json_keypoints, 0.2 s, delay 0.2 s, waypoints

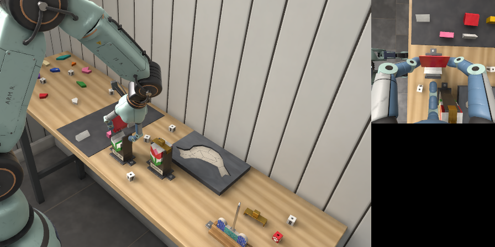R 377 46 134, 0 45 -89, 88 -42 -22, 61, tips 0 -34 146, 30 20 147, -39 23 147. Base. Camera -158 -640 820, 62 50 -61, 67 -74 8
{"arm": {"points": [377.4, -8.5, 240.8, 341.6, 62.8, 142.5, 412.7, 28.8, 125.0], "thumb": [0.0, -34.0, 146.2], "index": [29.8, 20.3, 147.1], "middle": [-39.0, 22.7, 146.6]}, "base": [0.0, 0.0, 0.000]}

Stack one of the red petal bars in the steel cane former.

{"arm": {"points": [377.0, -7.3, 205.0, 347.4, 60.4, 104.9, 405.4, 32.8, 90.7], "thumb": [0.0, -29.3, 145.0], "index": [26.1, 14.6, 145.9], "middle": [-38.7, 22.6, 146.6]}, "base": [0.0, -0.1, 0.000]}
